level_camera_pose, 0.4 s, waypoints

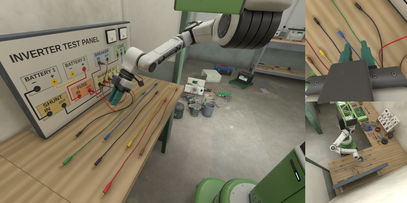R -168 376 529, -46 82 -34, -60 -1 80, 24. Base. Camera 518, 3 57 82, 100 -5 0
R458594382454582466440499580024 B500500500

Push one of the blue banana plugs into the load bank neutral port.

R454615360476582448409499542024
